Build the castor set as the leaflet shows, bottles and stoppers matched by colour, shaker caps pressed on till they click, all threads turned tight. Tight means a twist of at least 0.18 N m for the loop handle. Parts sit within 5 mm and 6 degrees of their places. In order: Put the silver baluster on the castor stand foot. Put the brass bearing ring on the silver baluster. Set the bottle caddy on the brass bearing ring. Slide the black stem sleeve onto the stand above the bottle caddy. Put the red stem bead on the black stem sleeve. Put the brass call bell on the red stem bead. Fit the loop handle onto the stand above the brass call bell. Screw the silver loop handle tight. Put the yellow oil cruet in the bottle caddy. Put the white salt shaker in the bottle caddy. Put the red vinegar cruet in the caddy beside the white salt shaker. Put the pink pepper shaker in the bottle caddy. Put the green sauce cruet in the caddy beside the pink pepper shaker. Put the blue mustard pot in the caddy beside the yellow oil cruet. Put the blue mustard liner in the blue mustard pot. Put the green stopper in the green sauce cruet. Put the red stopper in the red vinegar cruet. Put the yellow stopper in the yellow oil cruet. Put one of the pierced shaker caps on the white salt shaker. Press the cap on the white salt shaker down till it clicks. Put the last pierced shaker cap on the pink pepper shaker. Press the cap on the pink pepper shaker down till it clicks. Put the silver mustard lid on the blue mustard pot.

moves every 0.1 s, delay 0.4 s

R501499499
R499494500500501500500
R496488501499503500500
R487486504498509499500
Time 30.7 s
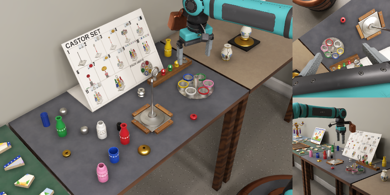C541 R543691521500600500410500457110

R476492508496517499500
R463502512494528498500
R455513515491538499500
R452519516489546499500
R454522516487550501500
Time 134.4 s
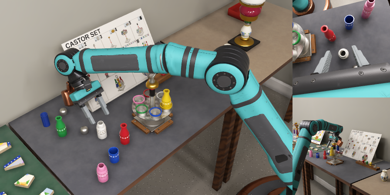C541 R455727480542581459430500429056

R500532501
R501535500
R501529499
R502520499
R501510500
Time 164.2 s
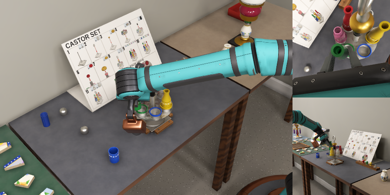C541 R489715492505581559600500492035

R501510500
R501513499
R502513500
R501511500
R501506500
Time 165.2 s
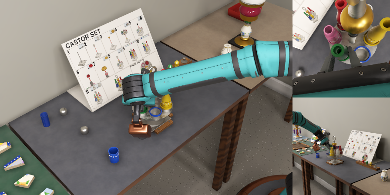C541 R492723493505581559600500492035

R501498500500500500509
hold
hold
R502497499
R502489499
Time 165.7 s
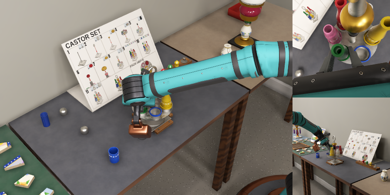C541 R492723493505581559600500492045

R502477499
R501462500
R501453500
R501454499
R499463496
R494482489
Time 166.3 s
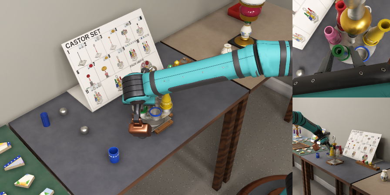C541 R493719493505581558600500492044

R489500479498500501500
R481519467496500501500
R476531457493500501512
R472540451491500501500
R471544449489500501500
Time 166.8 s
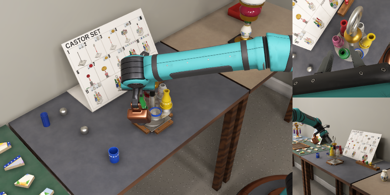C541 R492704491505581558600500492044

R471543448488500501500
R471542448488500501500
R472536451490500501500
R476528456492500501500
R482517466
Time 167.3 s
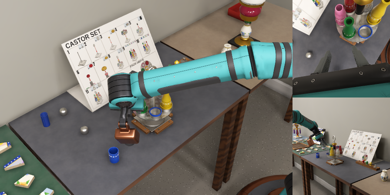C541 R480719472504587549600500492056

R487508476
R493503487
R498500494
hold
hold
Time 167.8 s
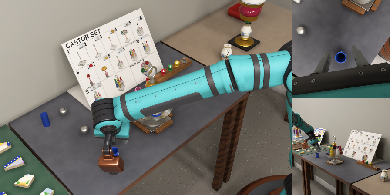C541 R469732454503592538600500492056

R501506499
R501514499499500500500
R501521499
R501522500
R501518499
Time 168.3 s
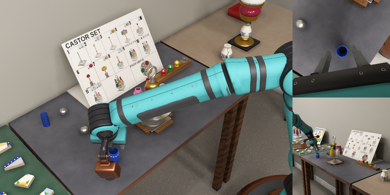C541 R468733452503593538600500492056

R501512499
R501506499
R501501500500500500493
hold
hold
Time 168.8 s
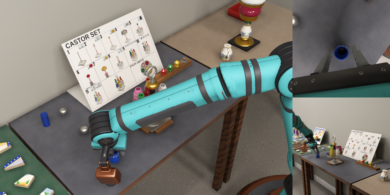C541 R468742451503593537600500492056

R501498500500500500493
hold
R501499499500500500493
R501499499
R501499499500500500493
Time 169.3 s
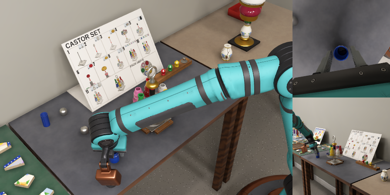C541 R468743452503593537600500492042

hold
R501499500500500500493
R502497500
R504491502
R508482506500499501500
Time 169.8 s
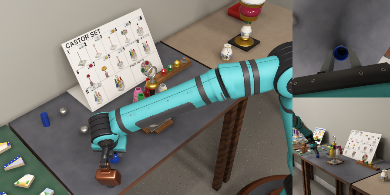C541 R468743451503593537600500492035

R517471516500497501500
R527463525500494501500
R536458534501490500500
R542456539501487500500
R545457543501486500500
R547458545500485500500
R547463544500486500500
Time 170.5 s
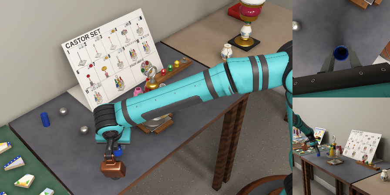C541 R474733457501593537600501496035

R545468543501487500500
R540479538501490500500
R533490531501493500500
R523502521
R514508512
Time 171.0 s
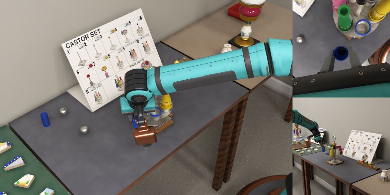C541 R493716476493593536598501518035

R506508505500499499500
R503504501
hold
hold
hold
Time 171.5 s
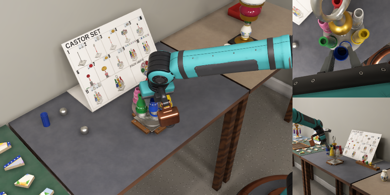C541 R504715487490593536597501526035

R504501502
R506503504
R506505505
R504505503
R502505501
R502506500
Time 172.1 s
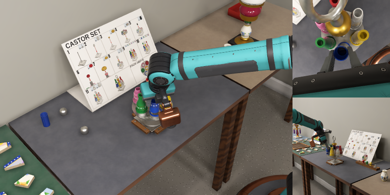C541 R505716488490593536596500527035

R501509499
R501513499
R501513499
R501511500
hold
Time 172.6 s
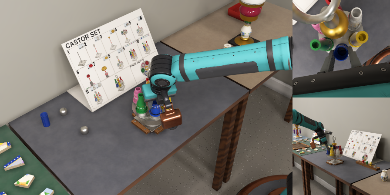C541 R506720488490593536596500527035

hold
hold
R501499499500501501510
R501499499500501501509
hold
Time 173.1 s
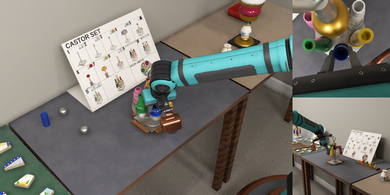C541 R506724488490593536596500527035

hold
R501497500
R501488500
R501478499
R499468494
R495464488
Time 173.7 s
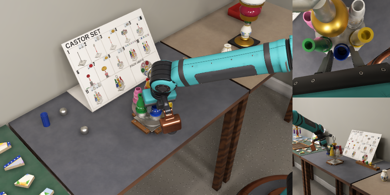C541 R506724488490593536597501526044

R484463484
R471466483
R452476488
R438487493501500500505
R429500499
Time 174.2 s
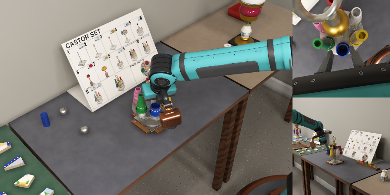C541 R504712485490593536597501526044

R426508504
R427514507
R427517510
R428519511
R428521512
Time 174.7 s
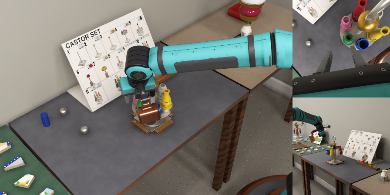C541 R478707483490593536597500526049

R429522513
R429523514
R429523514
R429522514
R429521513500499501500
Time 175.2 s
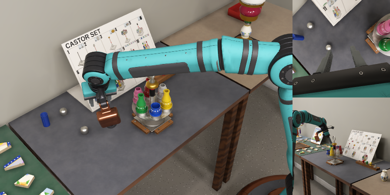C541 R449715487491593536597500526049

R431519512
R437515510
R446510508
R460505506
R473501504
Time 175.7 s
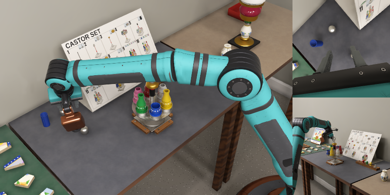C541 R418725494490593536597500526049

R486499502
hold
hold
hold
hold
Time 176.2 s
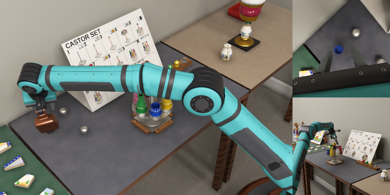C541 R398729497490593536596500526049

R500509499
R499519499
R499524499
R500519499
R502510499
R502503499500500500495
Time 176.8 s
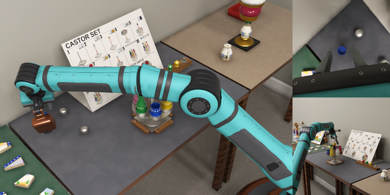C541 R397731497490593536596501526049

hold
R501498500500500500495
R501498500
R501498500500500500495
hold
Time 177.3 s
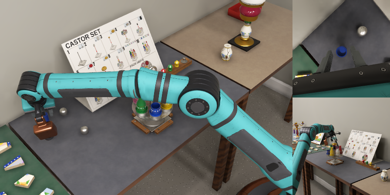C541 R397738497490593536596500526044

R501498500500500500495
hold
R501498499500500500495
R501498499
R502496499
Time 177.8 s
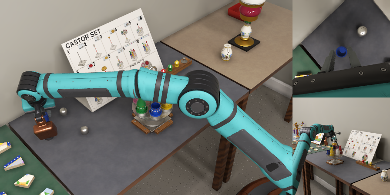C541 R397738497490593536596500526029

R504489499
R509479497500500500495
R523469493
R539463488
R555462484
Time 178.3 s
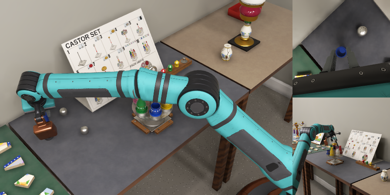C541 R397737497490593536596500526028

R564463482
R569468481
R571471481
R572473482
R573475483
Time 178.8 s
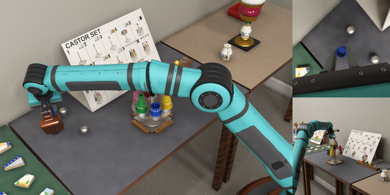C541 R410725493490593536596500526028

R574477484
R575478484
R575479486
R575480488
R576482491
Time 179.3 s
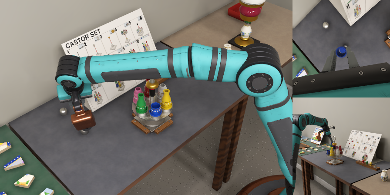C541 R441713485490593536596500527028

R577484493
R577486498
R575489503
R566493511
R555497516
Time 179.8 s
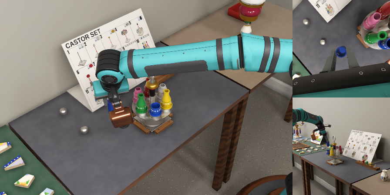C541 R473706479490593536596500527028

R538500518
R524501516
R512500510
hold
hold
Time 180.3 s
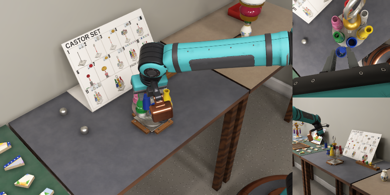C541 R501703482490593536596500527028

hold
R502501504
R503504507
R502506507
R502506504
R501505501
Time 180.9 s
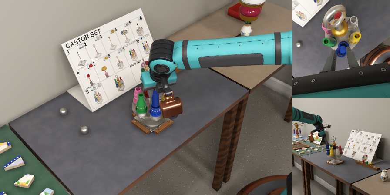C541 R505703486490593536596500526028

R502506500
R501511499
R501518499
R501523500
R501524500
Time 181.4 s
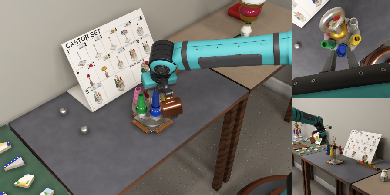C541 R506706488490593536596500526028

R502519500
R501513499
hold
hold
hold
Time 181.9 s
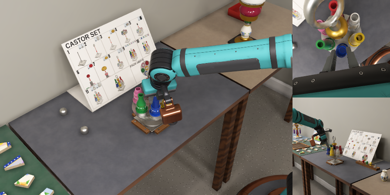C541 R506715488490593536596500526028

hold
R501499500500500501510
R501499500500500501509
hold
hold
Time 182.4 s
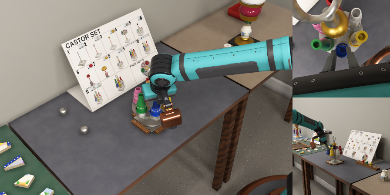C541 R506717488490593536596500526028

R502493499
R502483499
R503473498
R505469497
R512468495
R522467494
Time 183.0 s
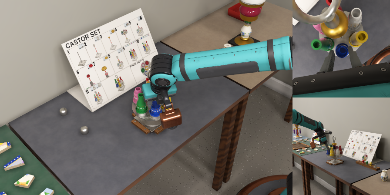C541 R506717488490593536596501526037

R530469501
R533474516
R531486536500500499505
R526497555
R521507567500501500500
